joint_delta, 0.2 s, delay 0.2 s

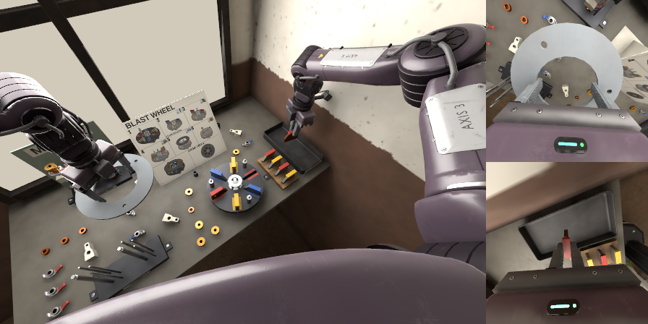R joints 101 30 -134 61 -59 25 -154, 607 -322 912, 0 0 -100, -99 -14 0, 13. L joints 120 54 -129 109 -71 11 15, 457 279 990, 0 0 -100, 81 -59 0, 96. Torso joints 779. Base. Camera 129 -15 1478, 55 -12 -83, -21 -98 0

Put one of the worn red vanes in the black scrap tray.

R424478499449555486510487 L503501501502497502501514 B500500500
